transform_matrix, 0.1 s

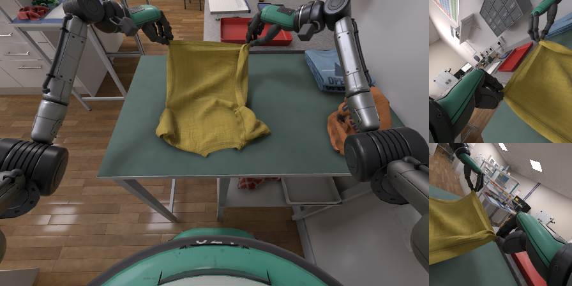R 674 -120 1021, 29 40 -87, 52 70 50, 0, tips 16 45 122, 18 60 127, 4 58 126, -13 51 121, -28 53 110. L 668 150 1023, 33 -25 -91, -72 55 -41, 0, tips 14 -51 120, 20 -60 127, 4 -55 124, -12 -51 122, -28 -53 109. Base. Head 0 52. Camera 115 0 1311, 54 0 -84, 0 -100 0
right matrix: -0.806 0.515 0.291 0.674 0.592 0.698 0.403 -0.120 0.004 0.497 -0.868 1.021; gripper: 0.000; thumb: 0.016 0.045 0.122; index: 0.018 0.060 0.127; middle: 0.004 0.058 0.126; ring: -0.013 0.051 0.121; little: -0.028 0.053 0.110
left matrix: -0.610 -0.722 0.327 0.668 -0.792 0.555 -0.253 0.150 0.001 -0.414 -0.910 1.023; gripper: 0.000; thumb: 0.014 -0.051 0.120; index: 0.020 -0.060 0.127; middle: 0.004 -0.055 0.124; ring: -0.012 -0.051 0.122; little: -0.028 -0.053 0.109
base: 0.000 0.000 0.000
head: -0.001 0.908

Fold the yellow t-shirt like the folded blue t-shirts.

right matrix: -0.768 0.562 0.307 0.695 0.640 0.674 0.369 -0.121 0.001 0.480 -0.877 1.000; thumb: 0.019 0.067 0.111; index: 0.020 0.039 0.118; middle: 0.004 0.050 0.121; little: -0.027 0.053 0.110
left matrix: -0.597 -0.728 0.338 0.688 -0.802 0.545 -0.244 0.151 -0.007 -0.416 -0.909 1.004; thumb: 0.019 -0.069 0.110; index: 0.020 -0.038 0.118; middle: 0.004 -0.050 0.121
